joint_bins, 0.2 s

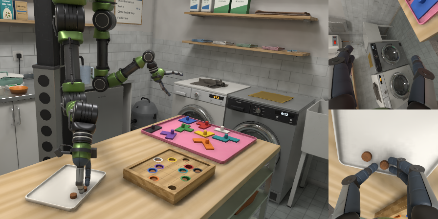R joints 59 13 94 -12 -69 -162, 338 -683 27, 0 0 -100, -25 97 0, 23, tips 0 -21 145, 12 19 147, -12 20 146. L joints 4 -8 138 -2 -106 5, 519 271 194, 88 16 -44, -44 -8 -90, 126, tips 0 75 145, 12 -74 147, -12 -74 147. Torso joints 661. Base. Camera 685 -1443 548, -12 95 -29, 99 15 7

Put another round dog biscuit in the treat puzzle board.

128 128 127 128 129 128 30 128 131 126 128 126 127 128 126 126 128 128 128 128 128 128 255 128 128 128 128 128 128 128 128 128 128 128 128 128
